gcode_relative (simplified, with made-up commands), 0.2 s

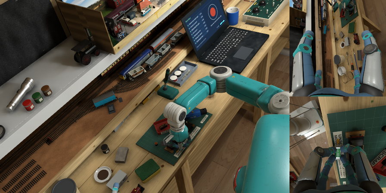R 426 -179 45, 0 0 -100, 37 -93 0, 16, tips 0 -13 123, 17 0 124, 0 17 124, -16 0 124. L 447 269 347, 39 -76 -52, -91 -24 -34, 126, tips 0 73 123, 73 0 123, 0 -73 123, -73 0 123. Base. Camera 84 495 1090, 41 -60 -68, -90 -38 -20

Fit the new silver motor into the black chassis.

T1 G91 G1 X0.9 Y-1.2 Z11.3 A0.0 B0.1 C-17.5 S1.9
